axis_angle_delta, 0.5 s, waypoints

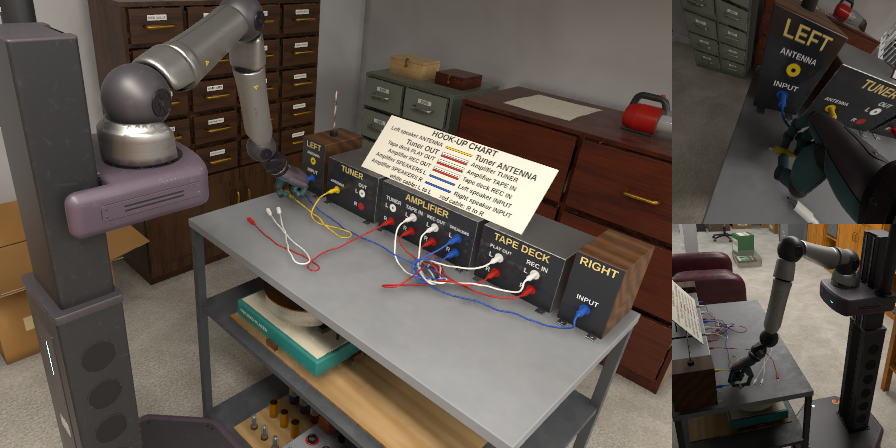R 601 221 16, 9 26 -96, 95 -30 1, 0, tips 17 35 106, 21 56 108, 6 43 66, -9 40 59, -21 40 53. Base. Camera -349 -902 697, 64 62 -46, 72 -69 6

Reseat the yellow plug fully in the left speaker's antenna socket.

position: 0.3 0.4 5.4; rotation: 0.12 -0.25 -0.96 32.4; thumb: 0.2 1.3 -0.6; index: 0.1 -1.2 -0.7; middle: 0.0 0.1 -0.3; ring: -0.1 0.2 -0.3; little: 0.0 0.1 -0.2
base: 0.0 -0.1 0.0
